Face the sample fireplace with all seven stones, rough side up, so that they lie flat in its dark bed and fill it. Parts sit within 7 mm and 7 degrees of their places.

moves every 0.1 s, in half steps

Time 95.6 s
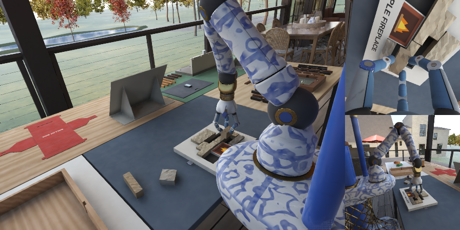C528 R549632454499600500433499574034t500473647i519512646m478513646e529504408

R520516498
R507504500499500498500
hold
hold
hold
R498500501499500498500
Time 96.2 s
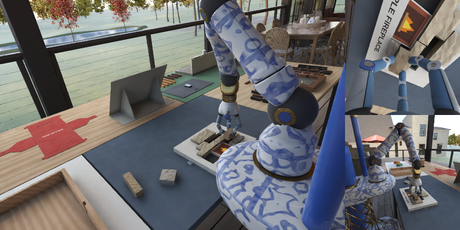C528 R551633454500600500432500574034t500473647i519512646m478513646e529505410

R498502501499502496500
R498504501498502494500
R498504501497502495500
R497506500
R499508498
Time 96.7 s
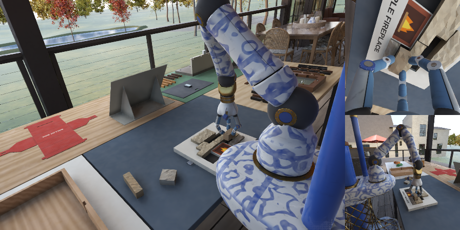C528 R550635454503600498433504575034t500473647i519512646m478513646e526508410

R500508500
R500508500
R500510500
R500510500
R500508500
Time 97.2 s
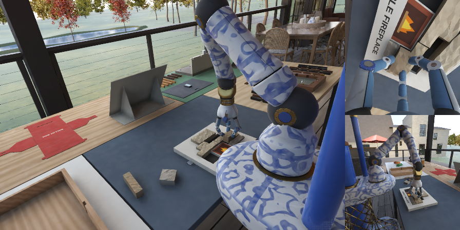C528 R550637454503600498434504575034t500473647i519512646m478513646e526509412

R500508500
R500508500
R500508500
hold
hold
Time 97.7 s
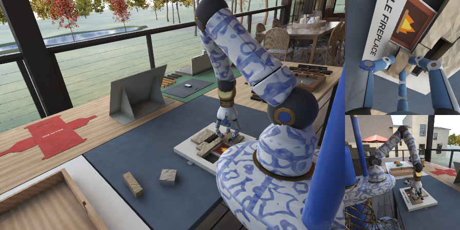C528 R550640454503600498433504575034t500473647i519512646m478513646e526510414

R500500500
hold
Rt500510496i498495498m500496499
R500500500t500503499i499498500m500499500
Rt500499500i501500500m499500500
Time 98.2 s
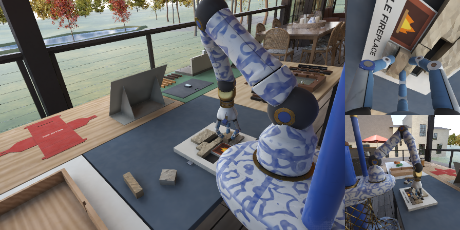C528 R550640454503600498433504575035t500472647i519513646m478513646e526511414

Rt500499500i502500500m499500500
Rt500498500i502500500m498501500
Rt500498500i503501500m497501500
Rt500497500i503501500
Rt500498500
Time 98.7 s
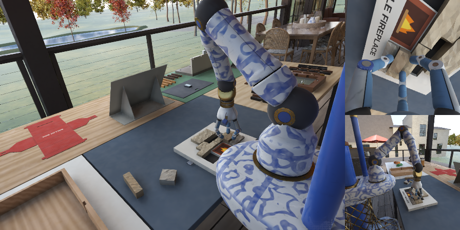C528 R550640454503600498433504575042t500468647i523514646m475514646e526511414

R499498498i504502500m498501500
R494480495500498500500t500495499i509505500m493504500
R485462489503496500500t500489500i513507501m489507501
R462462471510490503500t500485500i516509501m485509501
R435472453515482507500t500483500i516509501m484509501e507454431
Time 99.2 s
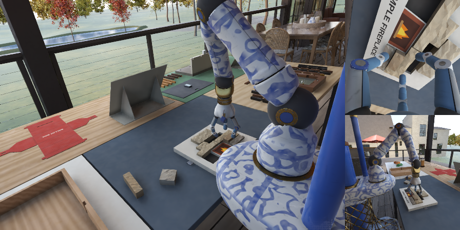C528 R544633450502600503429499571071t500455647i537522647m463522647e527505407

R423482444519480509500t500483499i517509500m483509500
R422488443520480510500t500487499i512507499
R419492442515478511500
R419494442509478509500m497502500
R417498442503478508500
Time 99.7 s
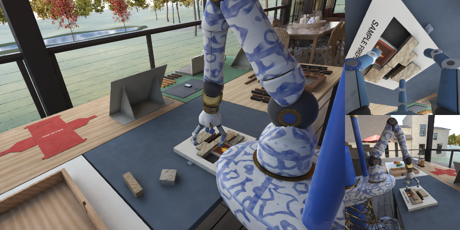C528 R522631435492598515418485555103t500440646i551530646m449529647e532495393

R414500441501476509500
R415500440501476509500
R417502442503478510500
R415504443500478507500e483504490
R418504448498478504500e450510454
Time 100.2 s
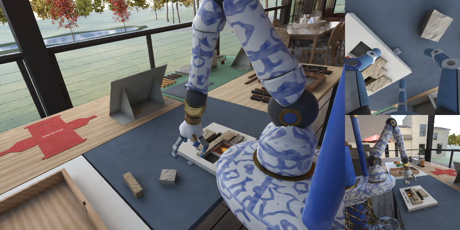C528 R499632419483597514409479536104t500440646i552530646m448530647e531495390

R427506453493482497500
R446504465490486490500
R455502471490488485500
R446508465489486481500
R435516460489484478500
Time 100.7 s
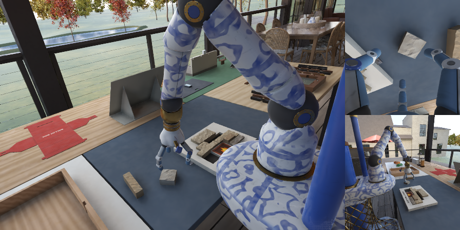C528 R483634409493600503403493524104t500440646i552530646m448530647e513502370

R440522461492486481500
R452526468496488491500
R474520481
R490508493498496501500e491510494
Re498504497
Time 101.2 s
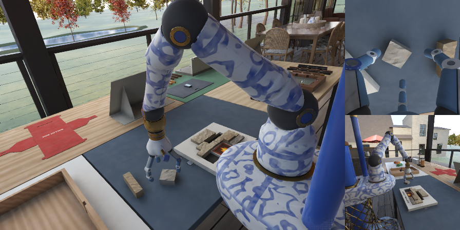C528 R475638403500600500401500517104t500440646i552530646m448530647e504511363

R500500500500500500500
hold
hold
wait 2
R500508500
R500518500501500502500t500506500i497498500m502499499
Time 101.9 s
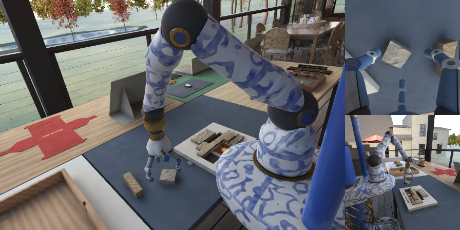C528 R475639403500600500401500517104t500440646i552530646m448530647e504512363

R500528500t500508500i495497500m504498499
R500530500t500506500m504498500
R500524500t500502500i495497500m505497500
R500512500t500496500i495497500m505497500
R500504500i495497500m505497500
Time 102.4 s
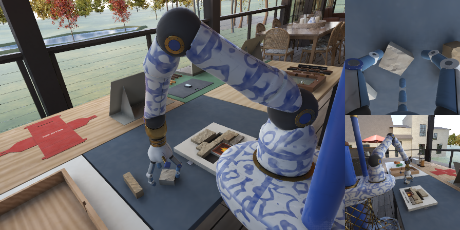C528 R475645403500600501401500517091t500445646i545526646m454527646e501515365

Ri495497500m505497500
Ri495497500m505497500
Ri496497500m504497500
Ri496497500m504497500
Ri496498500m504498500
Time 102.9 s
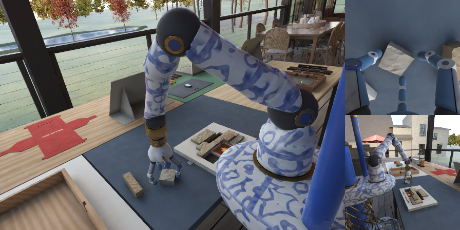C528 R475645403499600501401499517083t500442646i539522646m460522646e501515365

Ri496498500m504498500
Ri496498500m504498500
Ri496498500m504498500
Ri496498500m504498500
Ri496498500m504498500
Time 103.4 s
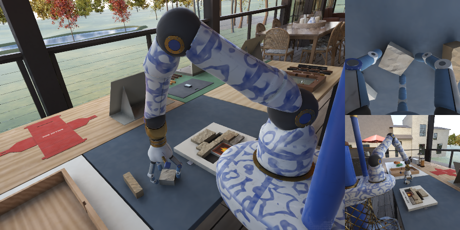C528 R475645403499600501401499517075t500442646i533519646m466520646e501515365

Ri496498500m504498500
Ri496498500m504498500
Ri496498500m504498500
Rt500503500i500499500m501499500
Rt500506500i496497499m504497499
Rt500510500i492495497m508495497
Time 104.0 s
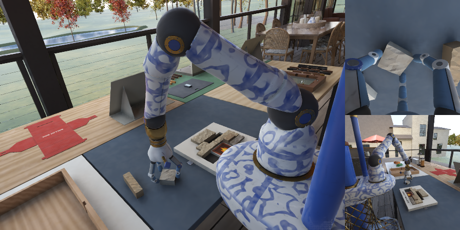C528 R475645403499600501401499517066t500444646i529517646m471517646e501515365

Rt500510500i490494497m510494497
hold
Rt500512499i492492497m506494498
Ri493491497
Rm503495499
Ri494490498
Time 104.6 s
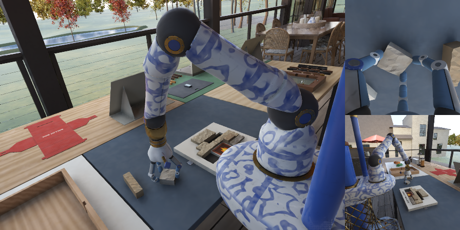C528 R475645403500600501401499517058t500447646i525517645m477515645e501515365

hold
hold
R501488502i495489497m503494499
R507476503501496502500
R522468507505488507500
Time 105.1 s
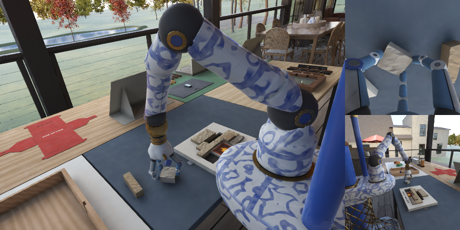C528 R476642403498600502401498515058t500446646i525517646m477515646e502513365

R535466512507480513500
R539472514510478517500
R538480512512480521500i495489497m501494499
R541484513513480518500
R552482517513476511500
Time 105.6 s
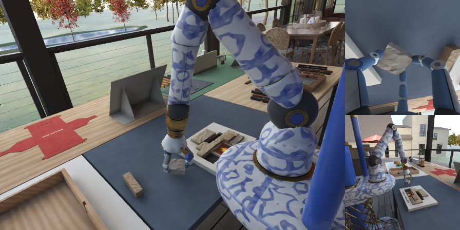C528 R486636407482598510402482495058t500446646i525516646m477515646e518500381

R558480523513470505500
R565480525510464497500
R575484530504460485500
R581486531497456475500
R580488533492454471500
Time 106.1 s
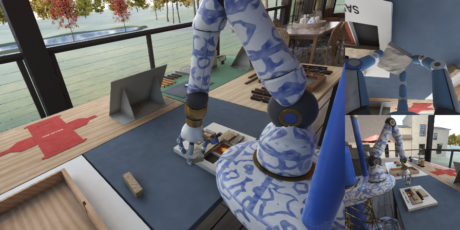C528 R505632414488599508409492459058t500446646i525516646m477515646e531494389

R580494533489456474500
R578502533489458478500
R564512528492466486500t500511500m500494499
R544520517495476493500
R524518510498486497500
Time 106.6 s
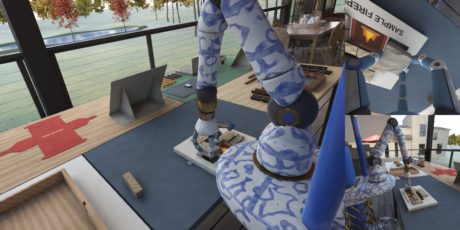C528 R522634421499600499426499433059t500445647i525516646m476514646e532495394

hold
R503500500
hold
hold
hold
R499500498
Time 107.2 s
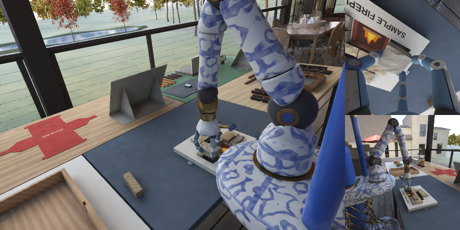C528 R523635421500600499426500432059t500445647i525515646m476514646e532496395

R500502497503498500500
R500504497504494502500
R502504496502492503500
R502504496502494503500
R502506499502496503500
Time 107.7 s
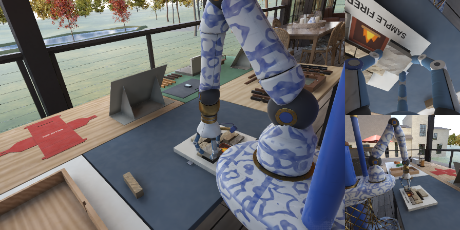C528 R523637420498600502430500429059t500445647i525515646m476514646e533496397

R500508500
R500510500
R500508500
R502508499
R500508500
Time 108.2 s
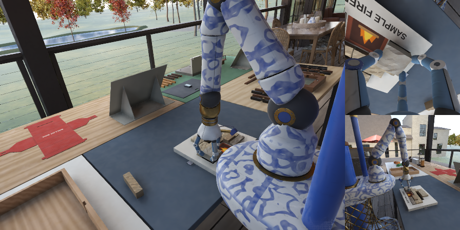C528 R523639420497600502430500429059t500445647i525515646m476513646e534497401

R500496500
hold
hold
hold
hold
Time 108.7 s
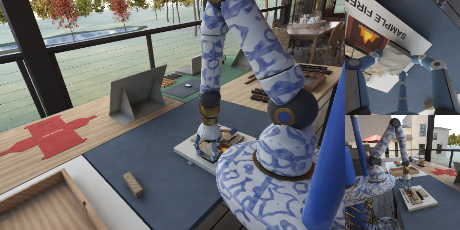C528 R523638420497600502430500429059t500445647i525515646m476513646e534497400

hold
R500494500
R500492500
R500494500
hold
hold
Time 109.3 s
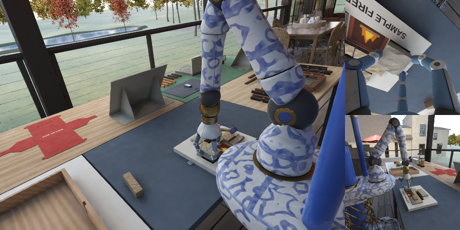C528 R523638420497600502430500429059t500445647i525515646m476513646e534497399

hold
hold
R502500499
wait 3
R500498500499500498500
R501496502
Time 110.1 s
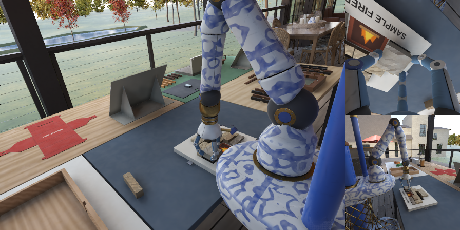C528 R523638420498600502430500429059t500445647i525515646m476513646e534497399

R500496503499500498500
R498502501499500498500
R500508500
R500510500
R500508500
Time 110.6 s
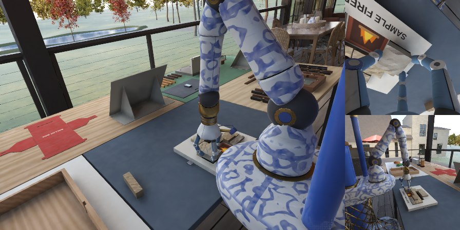C528 R523639420499600501430500429059t500445647i525515646m476513646e532498400

R500508500
R500510500
R500510500
R500508500
R502508499
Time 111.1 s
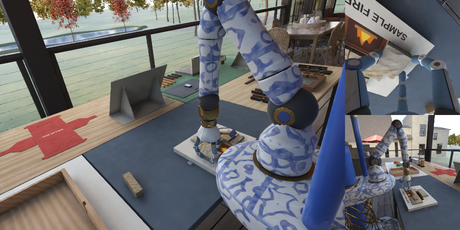C528 R523642420499600501430500429059t500445647i525515646m476513646e532500403

R502506499
hold
hold
hold
R500502500t500506500i498495499m500498500
Rt500501500i499500500m501500500
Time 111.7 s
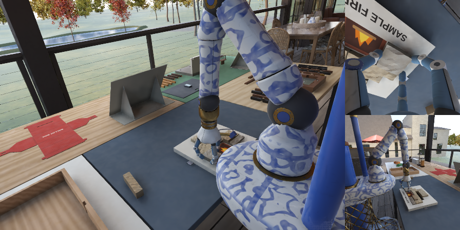C528 R523643420499600501430500429059t500445647i525515646m476514646e531501405

Rt500499500i501500500m499500500
Rt500498500i502500500m498500500
Rt500498500i503500500m497501500
Rt500497500i503501500m497501500
Rt500492500i512506500m488507500
Rt500488500i521511500m479512500
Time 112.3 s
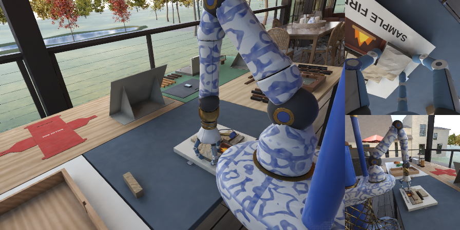C528 R523643420499600501430500429070t500439647i530518647m471516646e531501405

Rt500491500i521511500m478513500
R500496500t500507500i499499500m501500500
R494476499t500519500i495497500m504498500
R485456496t500520500i490494500m510494500
R453454482502500503500t500514500i496498500m504497500
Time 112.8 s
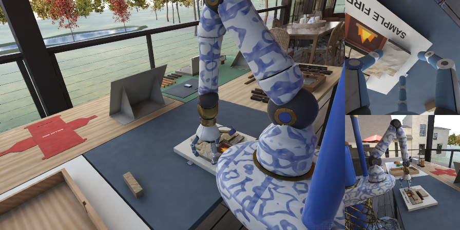C528 R521638420499600501430500429079t500448647i539522647m461522647e532497399

R420466474506502508500t500509500i496498500m504498500
R406478469512502516500t500500499
R409486469515502524500t500503499i493495498m507496498
R414492468517502530500t500502500i499499500m501500500
R411494468512502531500t500505500
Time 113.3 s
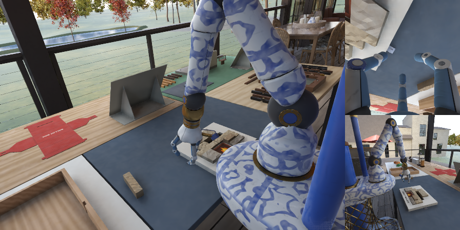C528 R498633412483598511429496429063t500456646i532518646m468519646e531494390

R404494468505500524500t500501500i501501500m499500500
R396496468499500516500t500503500i502501500m498501500
R394500465495502506500t500502500i501501500
R398504467493502500500
R411504472491500491500e425532399
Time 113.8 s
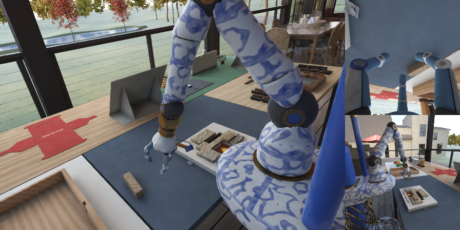C528 R471632404473596511429488431065t500459646i535520647m465520646e520499382

R428504478490500483500e429542394
R432502480489502478500e436552410
R430508481489502471500
R427514481491500470500
R436524479494500477500
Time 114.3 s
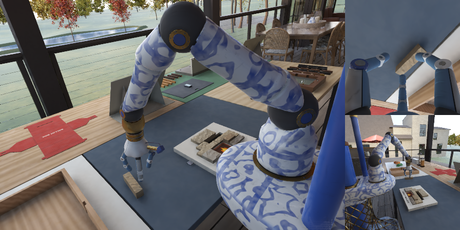C528 R452634398495600501427497432065t500460646i535520647m465520646e501515361

R454526484496502488500
R477516492
R492504499500500500500
hold
hold
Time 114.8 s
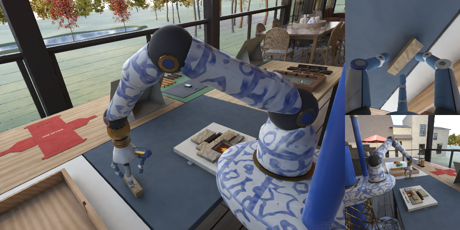C528 R446638396501600500426501433065t500460646i535520647m465520646e496522360

R499502498501506502500
R498504497501514502500
R497506495501518502500
R494508495500516500500t500502500i498498500m502499500
R498518497500510500500t500505500i496497500m504498500
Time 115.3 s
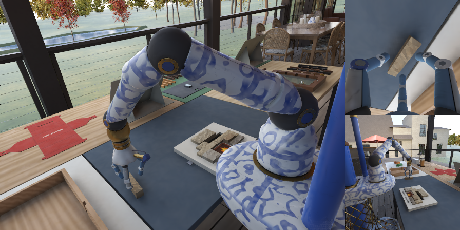C528 R445639395500600501419500441064t500460646i535520647m465520646e496524359

R500526500i496497500
R500522500t500505500i495498500m504498500
R500512500t500504500i495498500m504498500
Rt500504500i496497500m504498500
Rt500504500i496497500m504498500
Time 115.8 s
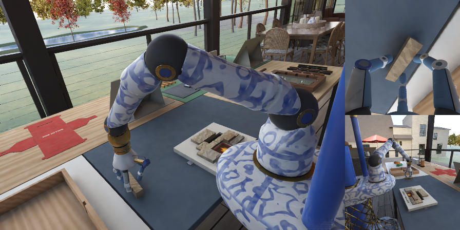C528 R445644394500600501418500442051t500467646i528517647m471518646e494526359

Rt500504500i500499500m504497500
R500500500t500504500m504497500
Rt500504500m504497500
Rt500504500m504497500
Rt500504500m500499500
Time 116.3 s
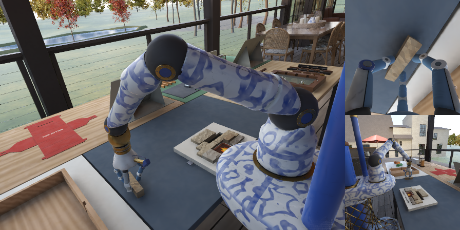C528 R445644395500600501418500442043t500473646i528516647m475515647e494526359

Rt500502499i496498499m502498499
Rt500504498i492495497m507495497
Rt500507497i488493496m511493495
Rt500508497i491493497m510493496
Rt500510497
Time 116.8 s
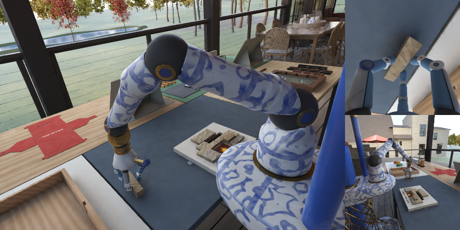C528 R445644395500600501418500442034t500474646i521514645m481513645e494526359

Ri497494499m504493499
Ri498494499m503493499
R501496502t500509497m502492498
R504488502500502500500
R510478507500504503500e510484493
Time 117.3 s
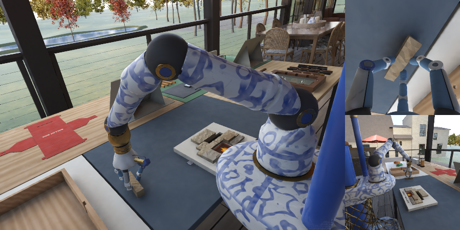C528 R445643395500600501418500443033t500474647i521514645m481513645e494526359

R530472521501512504500i499493499m502492498e519468499
R552468534503522510500e531450512
R566470548504530519500
R577476553507534527500
R581480555508536531500i500493498m501491498
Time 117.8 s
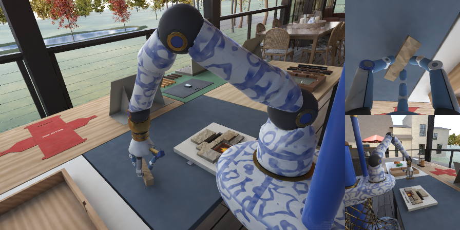C528 R458636405486599505409489461033t500473647i521513646m481512645e504511365

R580482553508536529500e573434595
R567486546506530518500e564454590
R552492534504522509500e554474579
R541496527501518504500e560486590
R541494527500518503500e568492602
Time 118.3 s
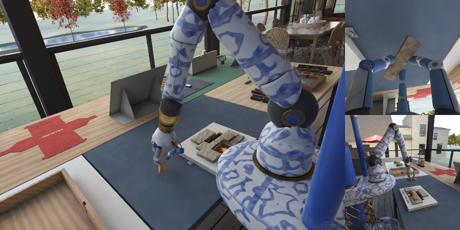C528 R474633416472595515405475484034t500472647i521512645m481511645e521500390

R552490539498522504500e567492580
R568490550498530504500e561490547
R580490556497538502500t500512495i501494499m500493498
R586490562496540501500
R587492563494540499500
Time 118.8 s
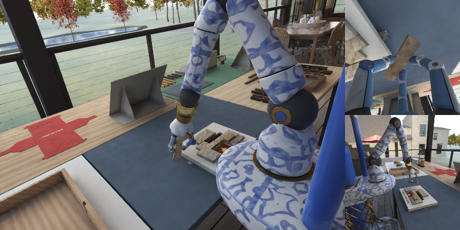C528 R493631430475595521405472513034t500472647i521512645m481511645e538497403

R585494560494538499500
R573498551495534496500
R555502539493526493500
R537500530493518493500
R533496528493516493500
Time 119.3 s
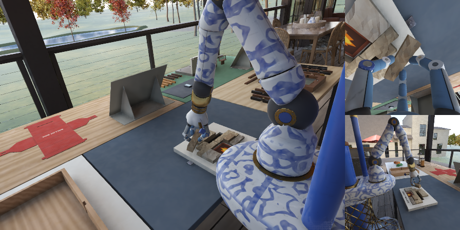C528 R510630442484597520411477540034t500472647i521512645m481511645e534496397

R540498533490520493500
R555500542482526488500
R568502554477532485500
R577504560477536485500
R573508554480534490500
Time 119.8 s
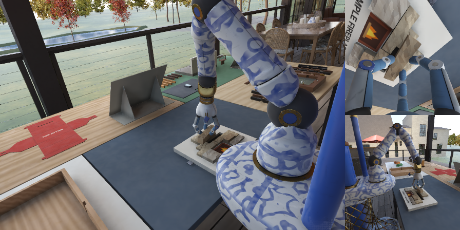C528 R526631454497600505423494564034t500472647i521512645m481511645e522504400

R553514540488526494500
R535516524495516496500
R515510511
R505502504
R500500500
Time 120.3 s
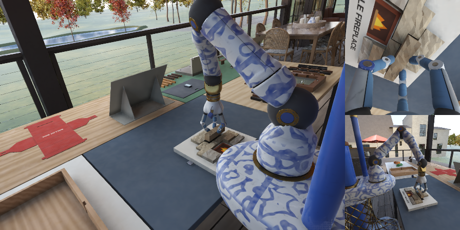C528 R535634460500600500432501573034t500472647i521512645m481512645e521510408

hold
hold
hold
R498498501500502500500
R498500504498502497500
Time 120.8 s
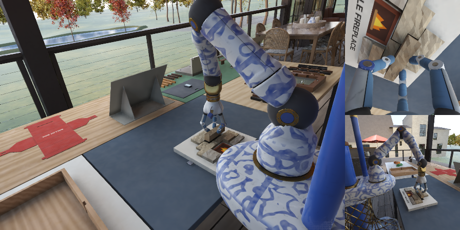C528 R535634460501600500433501574034t500472647i521512645m481512645e521510408

R498504504
R498506501497500500500
R500508500
R500508500
R500508500
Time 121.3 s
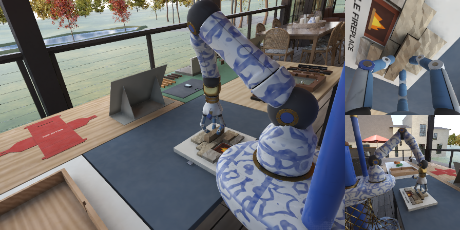C528 R534636460501600498433503574034t500472647i521512645m481512645e520512410

R500506500
R500508500
R500508500
R500508500
R502508499
